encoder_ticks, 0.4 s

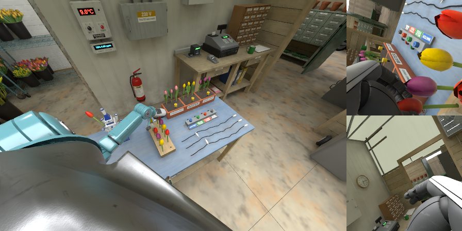R joints 95 50 -38 126 -127 79 -61, 435 -153 854, 57 79 -22, 81 -51 27, 96, tips 15 -12 123, 21 106 124, 4 106 125. L joints 0 27 4 94 26 -50 -39, 456 418 169, 21 40 -89, -88 47 0, 21, tips 15 -28 125, 21 -64 125, 4 -65 125. Torso joints 522. Base. Head 34 49. Camera 83 44 777, 55 37 -75, 56 -83 0
3134,2619,1619,3482,608,2941,1350,96,15,-12,123,21,106,124,4,106,125,2049,2354,2093,3117,2339,1480,1609,21,15,-28,125,21,-64,125,4,-65,125,522,0,0,2048,2438,2601

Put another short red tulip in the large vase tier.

3134,2619,1619,3482,607,2942,1350,96,15,-12,123,21,106,124,4,106,125,2048,2374,2107,3180,2346,1418,1632,5,16,-34,124,21,-61,125,4,-65,125,522,0,0,2048,2438,2601
